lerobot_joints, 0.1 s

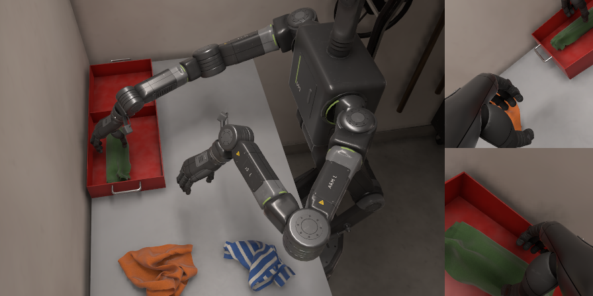R joints 68 8 -60 40 39 -58 32, 694 -113 58, -4 0 -100, 100 0 -4, 68, tips 15 5 125, 21 88 125, 4 88 125, -13 89 121, -27 89 109. L joints 84 54 -83 129 52 -83 74, 427 172 192, 0 0 -100, -100 3 0, 47, tips 15 -16 124, 21 -78 125, 4 -78 125, -13 -78 122, -28 -80 110. Torso joints 358. Base. Camera 488 869 1234, -12 -61 -79, -98 18 0
{"right_j1.pos": 68.1, "right_j2.pos": 7.9, "right_j3.pos": -60.3, "right_j4.pos": 40.4, "right_j5.pos": 38.6, "right_j6.pos": -58.5, "right_j7.pos": 32.2, "right_grip.pos": 71, "right_thumb_x.pos": 14.6, "right_thumb_y.pos": 5.2, "right_thumb_z.pos": 124.5, "right_index_x.pos": 21.2, "right_index_y.pos": 88.0, "right_index_z.pos": 125.5, "right_middle_x.pos": 3.9, "right_middle_y.pos": 88.1, "right_middle_z.pos": 125.3, "right_ring_x.pos": -12.9, "right_ring_y.pos": 88.6, "right_ring_z.pos": 121.5, "right_little_x.pos": -27.3, "right_little_y.pos": 89.2, "right_little_z.pos": 109.2, "left_j1.pos": 83.9, "left_j2.pos": 53.7, "left_j3.pos": -82.9, "left_j4.pos": 128.7, "left_j5.pos": 52.5, "left_j6.pos": -82.9, "left_j7.pos": 74.3, "left_grip.pos": 49, "left_thumb_x.pos": 14.8, "left_thumb_y.pos": -16.2, "left_thumb_z.pos": 124.4, "left_index_x.pos": 20.9, "left_index_y.pos": -78.0, "left_index_z.pos": 125.0, "left_middle_x.pos": 3.8, "left_middle_y.pos": -77.8, "left_middle_z.pos": 125.1, "left_ring_x.pos": -12.6, "left_ring_y.pos": -77.8, "left_ring_z.pos": 121.8, "left_little_x.pos": -27.9, "left_little_y.pos": -79.9, "left_little_z.pos": 109.6, "t1.pos": 358.2, "forward.pos": 0.0, "left.pos": 0.0, "turn_left.pos": 0.0}

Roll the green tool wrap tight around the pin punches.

{"right_j1.pos": 67.5, "right_j2.pos": 7.5, "right_j3.pos": -60.3, "right_j4.pos": 39.0, "right_j5.pos": 38.3, "right_j6.pos": -57.1, "right_j7.pos": 31.9, "right_grip.pos": 71, "right_thumb_x.pos": 14.7, "right_thumb_y.pos": 5.7, "right_thumb_z.pos": 124.5, "right_index_x.pos": 21.1, "right_index_y.pos": 87.9, "right_index_z.pos": 125.4, "right_middle_x.pos": 3.9, "right_middle_y.pos": 87.7, "right_middle_z.pos": 125.3, "right_ring_x.pos": -12.9, "right_ring_y.pos": 88.2, "right_ring_z.pos": 121.4, "right_little_x.pos": -27.6, "right_little_y.pos": 90.0, "right_little_z.pos": 109.1, "left_j1.pos": 83.9, "left_j2.pos": 53.7, "left_j3.pos": -82.9, "left_j4.pos": 128.7, "left_j5.pos": 52.5, "left_j6.pos": -82.9, "left_j7.pos": 74.3, "left_grip.pos": 48, "left_thumb_x.pos": 14.9, "left_thumb_y.pos": -16.5, "left_thumb_z.pos": 124.4, "left_index_x.pos": 20.8, "left_index_y.pos": -78.1, "left_index_z.pos": 125.0, "left_middle_x.pos": 3.8, "left_middle_y.pos": -77.3, "left_middle_z.pos": 125.1, "left_ring_x.pos": -12.6, "left_ring_y.pos": -78.0, "left_ring_z.pos": 121.8, "left_little_x.pos": -27.5, "left_little_y.pos": -79.4, "left_little_z.pos": 109.5, "t1.pos": 358.2, "forward.pos": 0.0, "left.pos": 0.0, "turn_left.pos": 0.0}
